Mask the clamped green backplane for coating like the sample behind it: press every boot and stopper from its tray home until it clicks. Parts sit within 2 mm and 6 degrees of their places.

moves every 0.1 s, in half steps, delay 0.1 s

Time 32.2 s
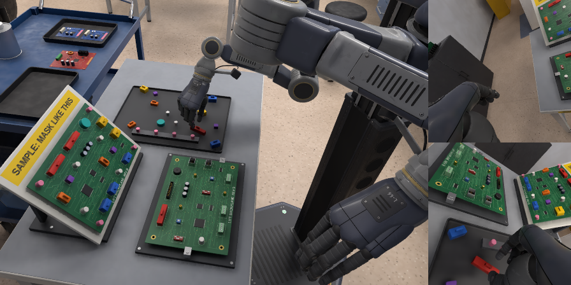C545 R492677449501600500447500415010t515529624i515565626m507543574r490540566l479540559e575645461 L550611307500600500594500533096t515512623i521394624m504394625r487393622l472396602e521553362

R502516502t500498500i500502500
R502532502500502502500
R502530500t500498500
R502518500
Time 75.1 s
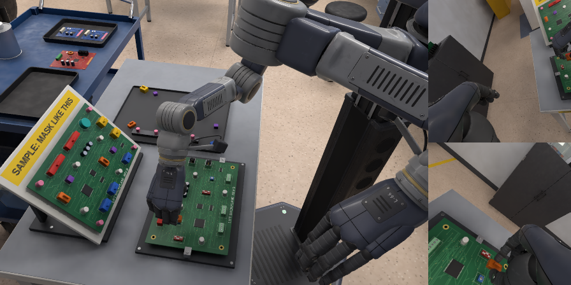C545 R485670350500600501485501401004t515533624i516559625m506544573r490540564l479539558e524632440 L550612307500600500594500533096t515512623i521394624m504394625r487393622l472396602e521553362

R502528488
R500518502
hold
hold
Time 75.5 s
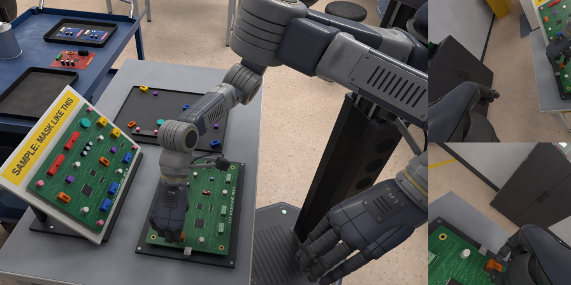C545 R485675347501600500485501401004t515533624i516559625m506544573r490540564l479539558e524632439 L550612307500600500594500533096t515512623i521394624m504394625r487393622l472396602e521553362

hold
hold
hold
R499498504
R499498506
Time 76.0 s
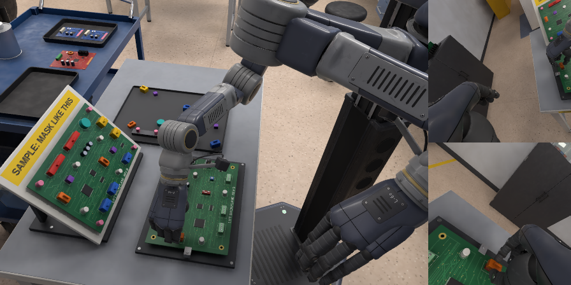C545 R485675347501600500485500401004t515533624i516559625m506544573r490540564l479539558e525632440 L550612307500600500594500533096t515512623i521394624m504394625r487393622l472396602e521553362

hold
hold
hold
R502500500500502502500
R502500498500504502500
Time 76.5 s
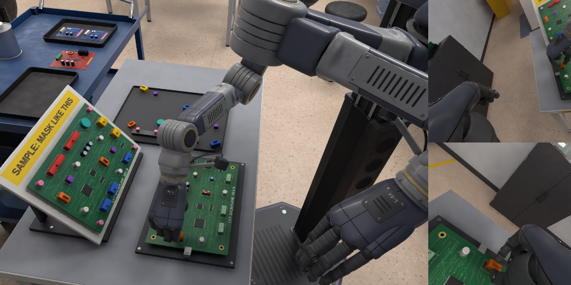C545 R485675347501600500485500401004t515533624i516559625m506544573r490540564l479539558e524632440 L550612307500600500594500533096t515512623i521394624m504394625r487393622l472396602e521553362

R504504501500504500500
R504508503
R502510502
R502508502
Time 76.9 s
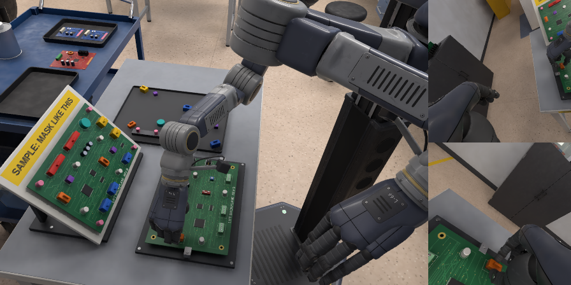C545 R485677347500600500483500401004t515533624i516559625m506544573r490540564l479539558e525632440 L550612307500600500594500533096t515512623i521394624m504394625r487393622l472396602e521553362

R502506502
R502504502500500502500
hold
hold
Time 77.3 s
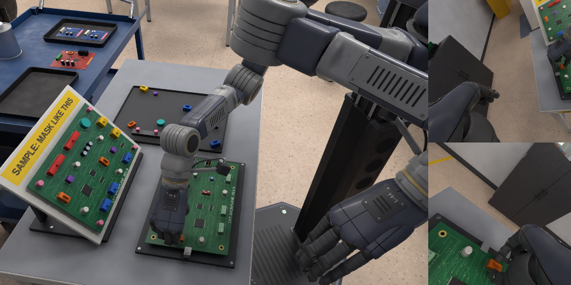C545 R485678347500600500483500402004t515533624i516559625m506544573r490540564l479539558e525633440 L550612307500600500594500533096t515512623i521394624m504394625r487393622l472396602e521553362

R502500502t500501500
Ri500499500
Rt500499500i500501500
R500498502t500498500i500502500
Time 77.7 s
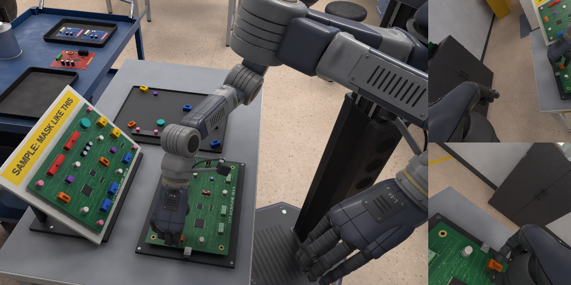C545 R485678347500600500483500401005t515532624i516560626m506544573r490540564l479539558e526633440 L550612307500600500594500533096t515512623i521394624m504394625r487393622l472396602e521553362

R500486502t500497500i499504500
R502472502t500496500i499505500
R503470507t500489500i499513500m500500501r500500501l500500501
R503480513t501487500i500515500
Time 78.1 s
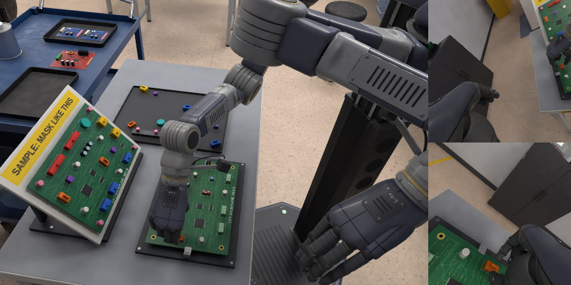C545 R485675347499600500483500401011t514528624i515564625m506544573r490540564l479539558e525632440 L550612307500600500594500533096t515512623i521394624m504394625r487393622l472396602e521553362

R505490526r500500501
R505496536r500500501
R505498536
R504498529t500499500m500500501
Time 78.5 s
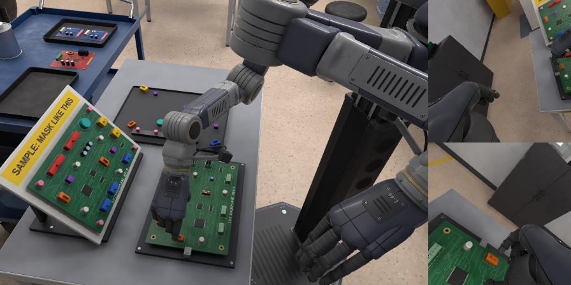C545 R485673352499600500483500402029t515517624i515577625m506544574r490540566l478539559e527635443 L550612307500600500594500533096t515512623i521394624m504394625r487393622l472396602e521553362

R503498517
R503500507
R504508501
R502516500
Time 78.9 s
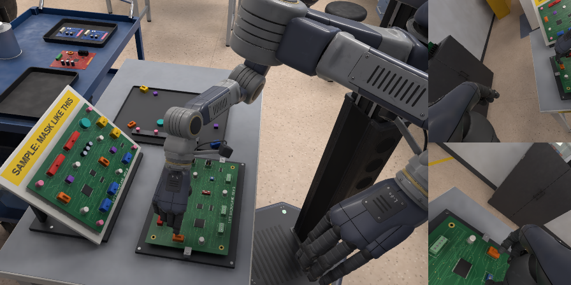C545 R486673355500600500483500402030t515516624i515578625m506544574r490540566l478539559e528636446 L550612307500600500594500533096t515512623i521394624m504394625r487393622l472396602e521553362

R502522502
R503530507
R502530509i500502500
R503526507i500503501
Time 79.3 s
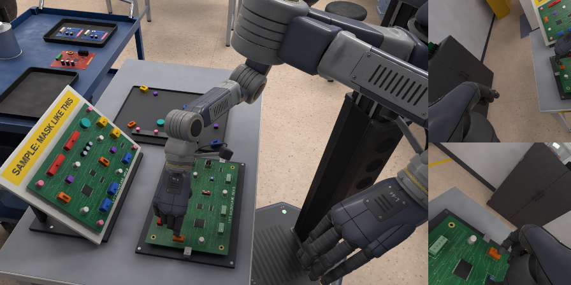C545 R486674355499600497483497402029t515516624i515576625m506544574r490540566l478539559e529637446 L550611307500600500594500533096t515512623i521394624m504394625r487393622l472396602e521553362

R501508506
R503488507i499504501
R501472515
R501462533502504500500i500501500
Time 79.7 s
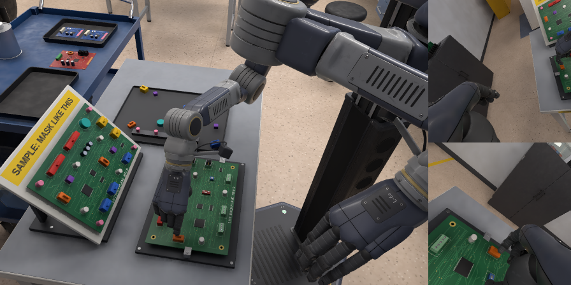C545 R486672356500600500483500401031t515516624i515579625m506544574r490540566l478539559e528637447 L549612307500600500594500533096t515512623i521394624m504394625r487393622l472396602e521553362

R505470577500510500500i500499500
R507484616500514500500
R505496634500518500500
R503500635502518498500i500499500
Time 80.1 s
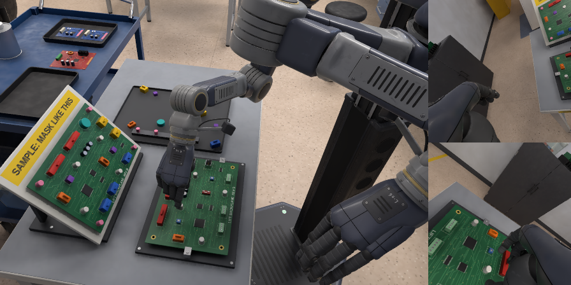C545 R487668378499600499473499404031t515516624i515579626m506544574r490540566l478539559e539643458 L550611307500600500594500533096t515512623i521394624m504394625r487393622l472396602e521553362

R503502635502518498500
R503502635502518500500
R503502633502518500500
R501502633500518498500
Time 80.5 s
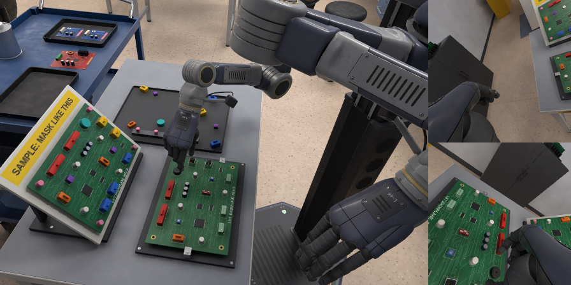C545 R487668403499600500461499408030t515516624i515578626m506544574r490540566l478539559e552646466 L550611307500600500594500533096t515512623i521394624m504394625r487393622l472396602e521553362

R493502633500516498500
R478504628502516500500
R442508604502518500500
R404510578502518498500
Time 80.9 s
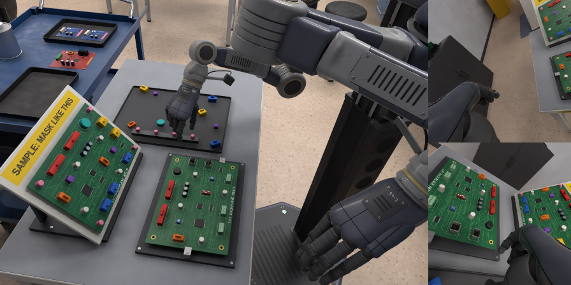C545 R484669430499600499450499414030t515516624i515578626m506544574r490540566l478539559e564646468 L550611307500600500594500533096t515512623i521394624m504394625r487393622l472396602e521553362

R383508562502518498500
R378508556500518500500
R381508553500518502500
R385508550502518502500
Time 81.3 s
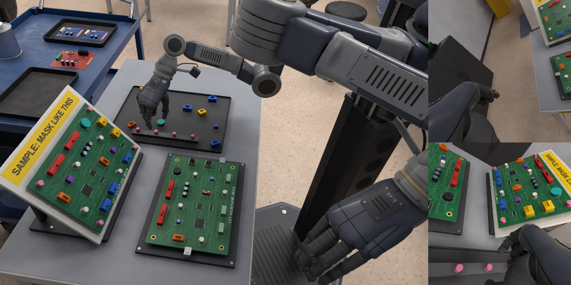C545 R458671444501600500439500421030t515516624i515578626m506544574r490540566l478539559e546645467 L549612307500600500594500533096t515512623i521394624m504394625r487393622l472396602e521553362

R403512543502514502500
R426518534500508502500
R455524519500504502500
R482526508502502502500
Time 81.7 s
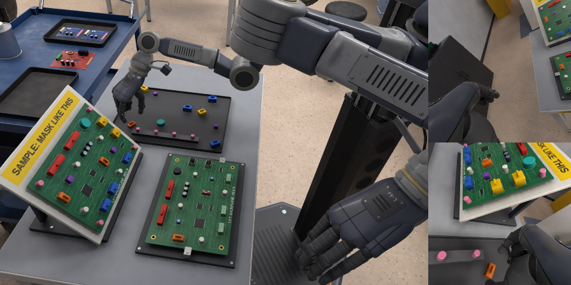C545 R438676453501600499432500427030t515516624i515578626m506544574r490540566l478539559e528640468 L550611307500600500594500533096t515512623i521394624m504394625r487393622l472396602e521553362

R497516504502502502500
R502504500
hold
hold
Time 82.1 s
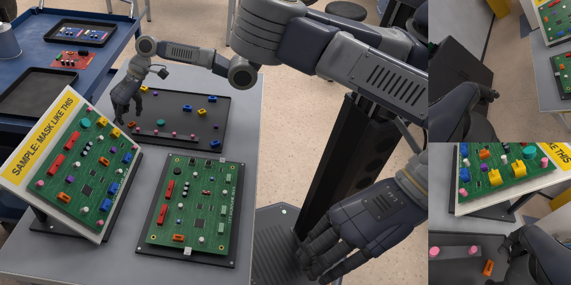C545 R437678453500600500431500427030t515516624i515578626m506544574r490540566l478539559e528640468 L550611307500600500594500533096t515512623i521394624m504394625r487393622l472396602e521553362

hold
hold
R502500498
hold
R502498498
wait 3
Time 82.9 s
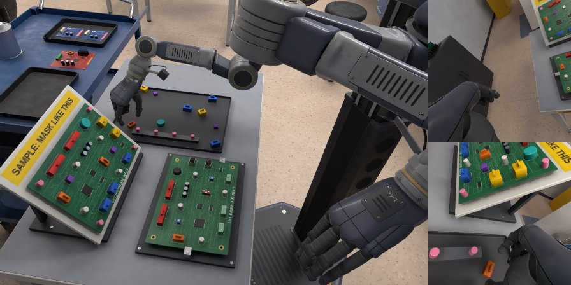C545 R437678453500600500431500427030t515516624i515578626m506544574r490540566l478539559e528640468 L550611307500600500594500533096t515512623i521394624m504394625r487393622l472396602e521553362

R504514501500496500500t500508500i500491500
R504528501500492500500t500512500i500488500
R502526500500494500500t500512500i501487500
R502516500t500510500i500494500
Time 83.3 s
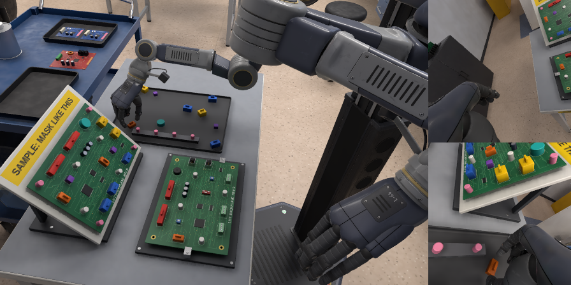C545 R438682453500600500434500425015t515526624i515567626m506544574r490540566l478539559e528640468 L550611307500600500594500533096t515512623i521394624m504394625r487393622l472396602e521553362

Rt500503500i500494500
Rt500499499i500498499m500500499
Rr500500499l501500499
R502502500m500499498
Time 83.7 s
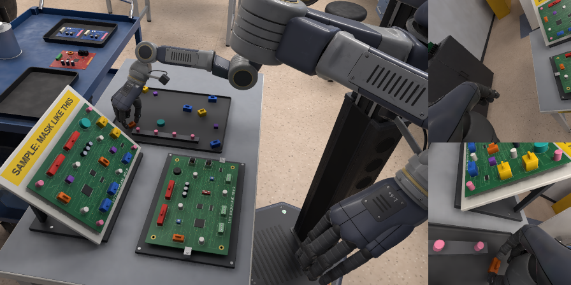C545 R438683453500600500434500425013t515526624i515565626m507544574r490540566l478539559e528640468 L550611307500600500594500533096t515512623i521394624m504394625r487393622l472396602e521553362

hold
Rr500500499
R502498500
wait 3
R508498502
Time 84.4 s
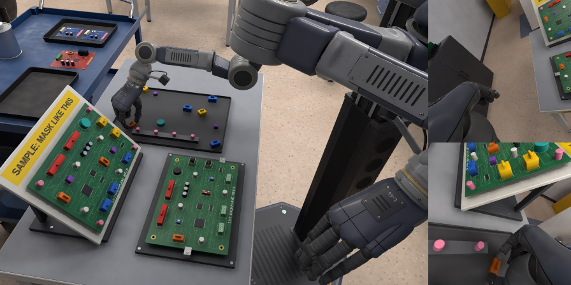C545 R438683453500600500434500425013t515526624i515565625m507543572r490540565l479539558e528640468 L550611307500600500594500533096t515512623i521394624m504394625r487393622l472396602e521553362

R513498505
R521498508
R525500509
R523500509
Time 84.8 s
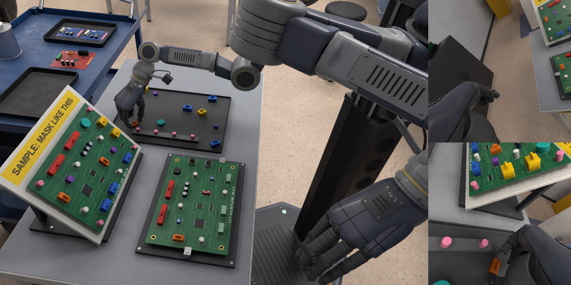C545 R441683454500600500434500425013t515526624i515565625m507543572r490540564l479539558e532641469 L550611307500600500594500533096t515512623i521394624m504394625r487393622l472396602e521553362

R517498508
R511498504
hold
hold
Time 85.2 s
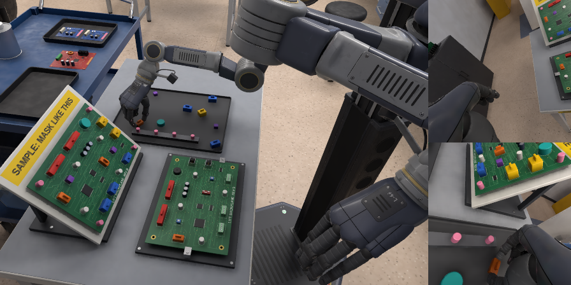C545 R444683455500600500434500425013t515526624i515565625m507543572r490540564l479539558e534642469 L550611307500600500594500533096t515512623i521394624m504394625r487393622l472396602e521553362

hold
R500500500
Rt500501500i500500501
Rt500498500i500502500
Rt500497500i500503500
R502494500t500495500i500504499
